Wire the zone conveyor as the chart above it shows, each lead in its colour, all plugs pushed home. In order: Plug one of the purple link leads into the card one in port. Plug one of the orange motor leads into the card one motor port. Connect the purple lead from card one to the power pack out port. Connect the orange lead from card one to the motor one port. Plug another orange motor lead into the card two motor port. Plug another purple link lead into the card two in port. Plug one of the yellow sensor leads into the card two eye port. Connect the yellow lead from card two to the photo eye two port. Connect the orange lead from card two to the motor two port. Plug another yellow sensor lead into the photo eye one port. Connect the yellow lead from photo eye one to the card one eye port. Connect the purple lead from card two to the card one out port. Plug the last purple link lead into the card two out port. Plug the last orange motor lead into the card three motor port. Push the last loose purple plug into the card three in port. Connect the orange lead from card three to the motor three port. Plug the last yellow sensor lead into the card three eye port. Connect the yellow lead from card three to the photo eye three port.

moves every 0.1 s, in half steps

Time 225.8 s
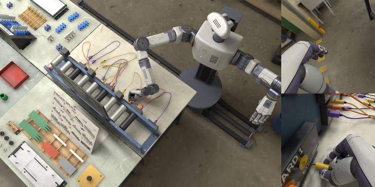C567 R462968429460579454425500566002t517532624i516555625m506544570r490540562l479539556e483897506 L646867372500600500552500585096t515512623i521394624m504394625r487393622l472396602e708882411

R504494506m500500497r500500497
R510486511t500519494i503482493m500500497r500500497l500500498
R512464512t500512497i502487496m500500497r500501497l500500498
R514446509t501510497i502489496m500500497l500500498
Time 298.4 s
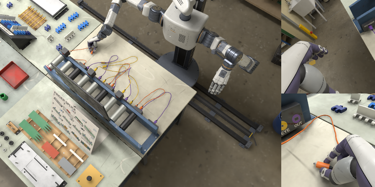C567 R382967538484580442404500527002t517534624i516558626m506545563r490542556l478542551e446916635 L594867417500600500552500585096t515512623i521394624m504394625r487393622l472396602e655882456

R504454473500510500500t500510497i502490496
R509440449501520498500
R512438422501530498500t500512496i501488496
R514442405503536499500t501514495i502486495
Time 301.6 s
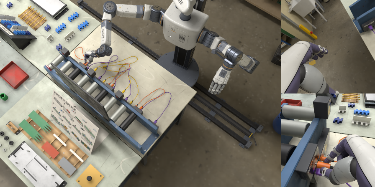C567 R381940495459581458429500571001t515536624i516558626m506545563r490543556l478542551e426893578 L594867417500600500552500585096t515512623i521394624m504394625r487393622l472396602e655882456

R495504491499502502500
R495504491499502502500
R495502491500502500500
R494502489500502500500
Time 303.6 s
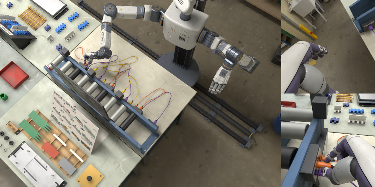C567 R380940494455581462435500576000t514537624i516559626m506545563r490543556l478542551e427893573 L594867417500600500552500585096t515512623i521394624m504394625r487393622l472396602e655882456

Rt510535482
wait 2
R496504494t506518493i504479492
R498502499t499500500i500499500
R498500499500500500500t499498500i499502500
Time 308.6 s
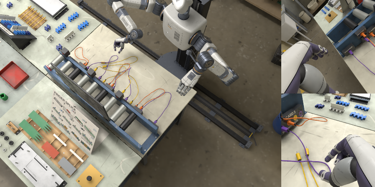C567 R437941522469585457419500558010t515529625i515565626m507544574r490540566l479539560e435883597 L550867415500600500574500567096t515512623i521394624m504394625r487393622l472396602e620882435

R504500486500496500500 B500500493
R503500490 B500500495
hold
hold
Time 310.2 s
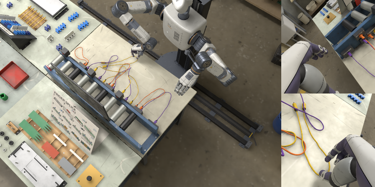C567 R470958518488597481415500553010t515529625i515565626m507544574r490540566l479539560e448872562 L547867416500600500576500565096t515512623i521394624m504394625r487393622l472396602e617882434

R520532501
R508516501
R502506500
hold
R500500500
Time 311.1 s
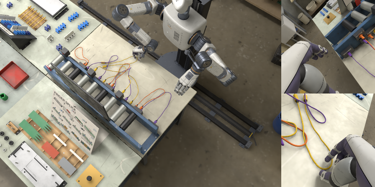C567 R473965518489598481415500552010t515529625i515565626m507544574r490540566l479539560e448876558 L547867416500600500576500565096t515512623i521394624m504394625r487393622l472396602e617882434

R500526498
R500516500
hold
hold
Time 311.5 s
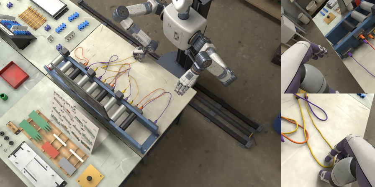C567 R473967518489598481415500552010t515529625i515565626m507544574r490540566l479539560e448878556 L547867416500600500576500565096t515512623i521394624m504394625r487393622l472396602e617882434

hold
Rt499506500i500495500
hold
R498502500t500506500i501494500
Rt500508499i501494500
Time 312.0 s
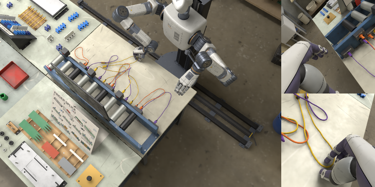C567 R474967517489598481415501552004t515533625i516560626m507544574r490540566l479539560e448878557 L547867416500600500576500565096t515512623i521394624m504394625r487393622l472396602e618882434

Rt500507499i501494500
Rt500506500i501494500
Rt499505500i500495500
hold
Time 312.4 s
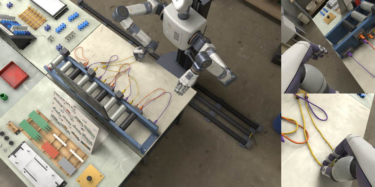C567 R473967517489598481415501552000t516539625i517554626m506544574r490540566l479539560e448878557 L547867416500600500576500565096t515512623i521394624m504394625r487393622l472396602e617882434

R498504500t500507498i501492498m500500499r500500499l500500499
Rt500511496i502490496m500500497r500500497l500500497
Rt501514495i502487495l501500497
Rm500500497r500500497
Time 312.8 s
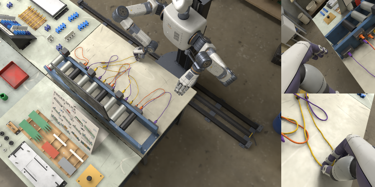C567 R473967517489598481415500552000t515540625i517550625m507544572r490540564l479539557e448879556 L547867416500600500576500565096t515512623i521394624m504394625r487393622l472396602e617882434

Rm500500497r500500497l501501498
Rm500500497l501500498
Rm500500497r500500497l500500498
Rm500500497l500500498
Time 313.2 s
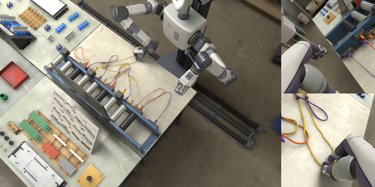C567 R473967517489598481415500552000t515540625i517550625m507544569r490540561l479540555e448878556 L547867416500600500576500565096t515512623i521394624m504394625r487393622l472396602e617882434

R500498502m500500497r500501497l500500498
R502490500m500500497l500501498
R504480501t501512496i502490496m500500497r500501498l500501498
R508470501t501511497i502491497m500501498r500501498
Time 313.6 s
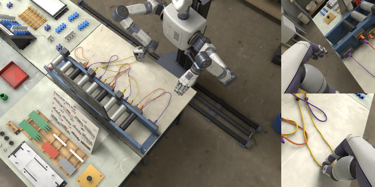C567 R474965517489598481415500552000t515540625i517550625m507544564r490541558l478541552e448877557 L547867416500600500576500565096t515512623i521394624m504394625r487393622l472396602e617882434

R512468502t501512496i502489496l500501499
R510472501t502513495i502488495m500501499r499501499l500501499
R508476501t501508498i500494498m500500501r499501500l501500500
Rt501510497i501492497m500499503r500500502l501499502
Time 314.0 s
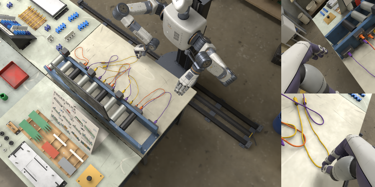C567 R476959518489598481415500552000t515541625i517551625m507545563r490542556l478542551e449874558 L547867416500600500576500565096t515512623i521394624m504394625r487393622l472396602e617882434

Rt502513496i502488496m500500502r500500501l500499501
R500500500t501508497i501493497m500500499r500501500l500500499
Rt501504498i500497499m500500501r500500501l500500501
Rt501502499i499502500m500499504r500499504l501499503
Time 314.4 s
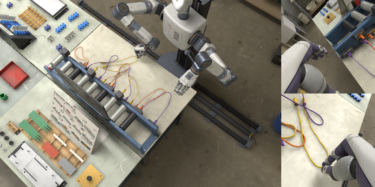C567 R476959518489598481415500552000t514539625i517549625m507544564r490542557l478541552e449873558 L547867416500600500576500565096t515512623i521394624m504394625r487393622l472396602e617882434

Rt501503499m500499507r500498506l501499505
Ri500501500m500500506r500499505l501499504
Rm500500504r500500504l500499503
Ri500501500m500500502r500500502
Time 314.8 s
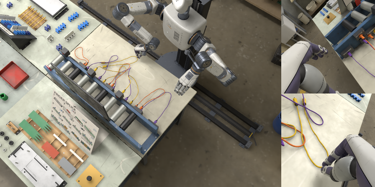C567 R476959518489598481415500552000t514539625i517550625m507544572r490540563l479539557e449873558 L547867416500600500576500565096t515512623i521394624m504394625r487393622l472396602e617882434

Ri500502500m500500502l500500502
Rt500503499r500500501
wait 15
R498502498502502498500
R496504497507504495500t500500499i499505501
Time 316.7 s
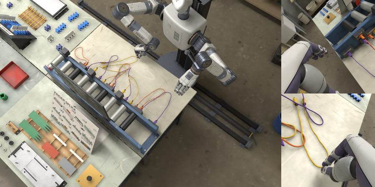C567 R476959518489598482415500552000t514539625i517550625m507544574r490541566l479539559e449873558 L547867416500600500576500565096t515512623i521394624m504394625r487393622l472396602e617882434

R494508497511508491500t500494500i498513502
R492512497516510488500t501490500i498518502
R491512495518510488500t501491500i499513500
R491512495518510488500i499508499
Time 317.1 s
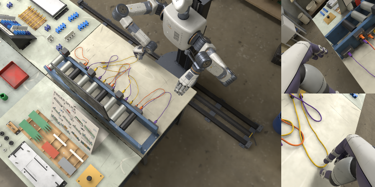C567 R474961517496600493419501558008t515530625i516563628m507544574r490541566l479539559e448876558 L547867416500600500576500565096t515512623i521394624m504394625r487393622l472396602e617882434

R490514497516510488500i500502498
R490514497516510488500i499502499
R492516497513508492500
R496520499509506495500t500501500
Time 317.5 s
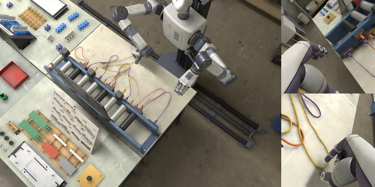C567 R473963517504600503423501564011t515528624i515565626m507544574r490541566l479539559e447880556 L547867416500600500576500565096t515512623i521394624m504394625r487393622l472396602e617882434

R498520500
R500518500e501504494
R510510503500500500500
R521502509
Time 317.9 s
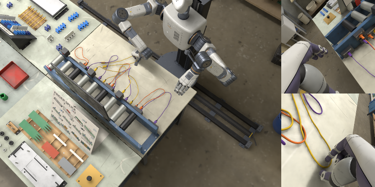C567 R473967517505600506424500565010t515529624i515565626m507544574r490541566l479539559e447882555 L547867416500600500576500565096t515512623i521394624m504394625r487393622l472396602e618882434

R533502512
R538502515i500499500
R542502516
R544502516
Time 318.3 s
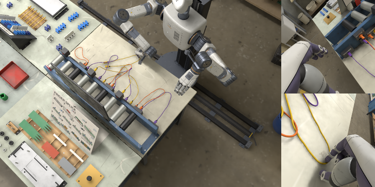C567 R481967520505600506424500565010t515529624i515565625m507544574r490541566l479539559e449882552 L547867416500600500576500565096t515512623i521394624m504394625r487393622l472396602e618882434

R544502516i500499500
R542502516
R542502516
R541502513
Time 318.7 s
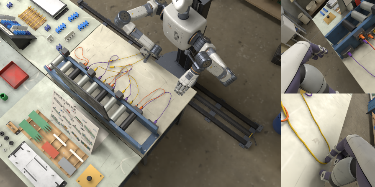C567 R489967523505600506424500565009t515530624i515564625m507544574r490541566l479539559e452882548 L547867416500600500576500565096t515512623i521394624m504394625r487393622l472396602e618882434

R535504513
R527508512
R521514509
R519520507
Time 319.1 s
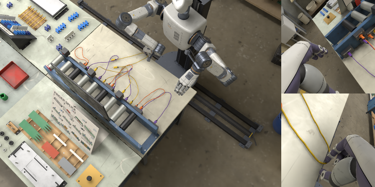C567 R496967525504600505424500565007t517532624i515564625m507544574r490541566l479539559e454883545 L547867416500600500576500565096t515512623i521394624m504394625r487393622l472396602e618882434

R515524506t497497501
R511528508t495493502
R507528509t492490503
Rt490488503i499500499
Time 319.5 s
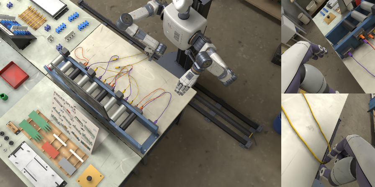C567 R498968526504600504424501565001t522537622i515564626m507544574r490541566l479539559e455883544 L548867416500600500576500565096t515512623i521394624m504394625r487393622l472396602e618882434

Rt488486503
Rt486484504
Rt485483504i500501501
Rt484482504
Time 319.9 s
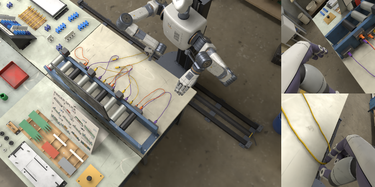C567 R498968526504600503424501565002t521537622i515564625m507544574r490541566l479539559e454883544 L547867416500600500576500565096t515512623i521394624m504394625r487393622l472396602e618882434

Rt483480503
R505528507t481479503
Rt480478503
Rt480477503
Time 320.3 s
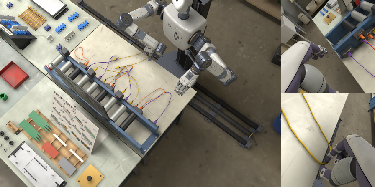C567 R497968525504600503424501565003t520536622i515565626m507544574r490541566l479539559e454883544 L547867416500600500576500565096t515512623i521394624m504394625r487393622l472396602e618882434

Rt479475502
Rt478474501
Rt478473500
Rt490486500
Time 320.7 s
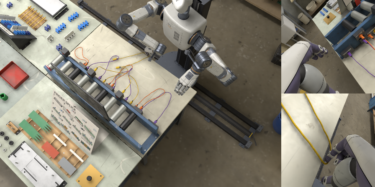C567 R498970526505600504424501565020t505519625i515565626m507544574r490541566l479539559e455885543 L547867416500600500576500565096t515512623i521394624m504394625r487393622l472396602e618882434

Rt511511500
Rt515516500i500499499
Rt511513499
R498492498
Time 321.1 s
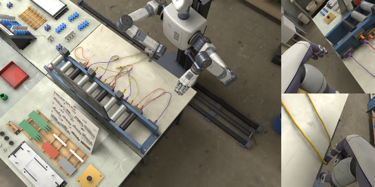C567 R498971527505600506424500565012t513526624i515564625m507544574r490541566l479539559e455886542 L547867416500600500576500565096t515512623i521394624m504394625r487393622l472396602e617882434

R499482494t502503500
R497480494500498500500
R496484497500494500500
R496490501500486500500e499486506
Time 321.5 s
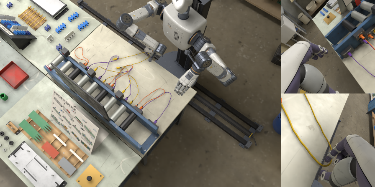C567 R498968526505600506423500563009t515529624i515564625m507544574r490541566l479539559e455883544 L547867416500600500576500565096t515512623i521394624m504394625r487393622l472396602e618882434

R495496505500476500500e501486504
R495502509500472500500
R497506510500470500500
R499508506500474500500
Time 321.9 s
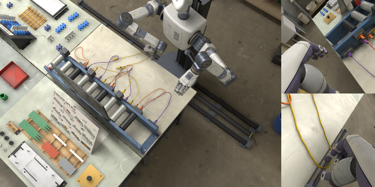C567 R497967527504600507413500550009t515529624i515564625m507544574r490541566l479539559e455881544 L547867416500600500576500565096t515512623i521394624m504394625r487393622l472396602e617882434

R499508504500482500500
R500510502
R500510500
hold
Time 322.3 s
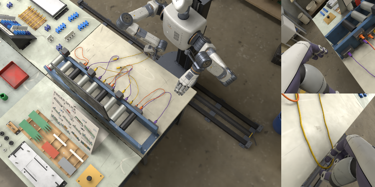C567 R497969528503600508408500540009t515529624i515564625m507544574r490541566l479539559e455882544 L547867416500600500576500565096t515512623i521394624m504394625r487393622l472396602e617882434

hold
R500502500
hold
hold
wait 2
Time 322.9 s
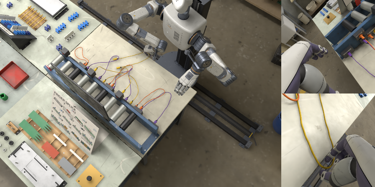C567 R497970528503600507408500540009t515529624i515564625m507544574r490541566l479539559e455882544 L547867416500600500576500565096t515512623i521394624m504394625r487393622l472396602e617882434

R504504501t500504500i500497501
R506508501
R504510501t500505500i500496500
R502508500t500504500i501494500
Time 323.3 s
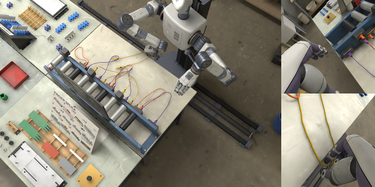C567 R497971528503600508408500540003t515534624i516560626m507544574r490541566l479539559e456883542 L547867416500600500576500565096t515512623i521394624m504394625r487393622l472396602e617882434

R502506500t500504500i501494500
Rt500504500i501494500
R500500500t500504500i501494499
Rt500504500
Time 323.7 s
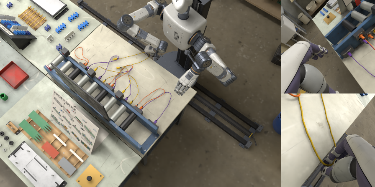C567 R498972528503600507408500540000t515539624i517552625m507544574r490541566l479539559e456884542 L547867416500600500576500565096t515512623i521394624m504394625r487393622l472396602e617882434

Rt500505500
R500498500t500502499i500498499
R500488500t501507498i501493498m500500498r500500499l500500499
R502476498t501511496i502488496m500500497r500500497l501500497
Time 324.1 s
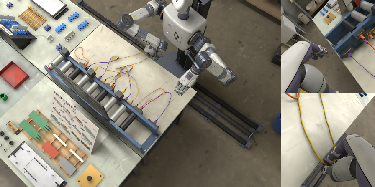C567 R498971528503600507408500540000t515540624i517552625m507544574r490541565l479539559e456883542 L547867416500600500576500565096t515512623i521394624m504394625r487393622l472396602e617882434

R503464496498498500500i502488496m500500497
R503456494496498501500t501511496m500500497r500500497l501501497
R499450490494498503500m500500497r500500497
R500448486492498503500i501489496m500500497l500500498
